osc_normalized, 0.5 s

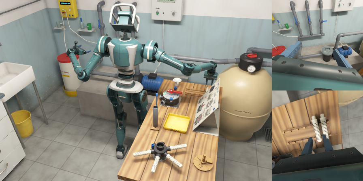R 284 -686 915, 19 2 -98, 3 -100 -1, 33. L 213 536 1143, 97 -11 -20, -16 -94 -28, 110. Base. Camera -1619 -761 2058, 77 32 -55, 36 -93 -4

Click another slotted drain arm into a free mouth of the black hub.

[0.083, -0.183, -0.335, 0.000, 0.000, 0.000, 0.40, 0.000, 0.000, 0.000, 0.000, 0.000, 0.000, -1.00, 0.000, 0.000, 0.000]
